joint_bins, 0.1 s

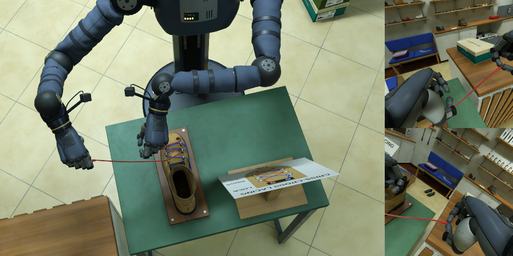R joints 30 52 5 100 70 -77 -2, 573 -397 252, 23 21 -95, 93 23 28, 0, tips 17 37 106, 19 53 108, 7 44 65, -10 42 58, -22 41 52. L joints 84 -8 -85 84 34 -74 109, 543 -246 229, 17 -48 -86, -99 -9 -14, 3, tips 18 -33 106, 19 -59 107, 6 -43 73, -10 -40 65, -21 -39 59. Torso joints 703. Base. Camera 1085 -153 1589, -40 5 -92, 14 99 -1

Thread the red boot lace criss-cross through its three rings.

121 123 134 129 132 134 125 0 128 128 128 128 128 128 128 128 128 128 128 128 128 128 128 128 127 126 125 128 131 129 15 128 128 128 128 128 128 128 128 128 128 128 128 128 128 128 129 128 128 128
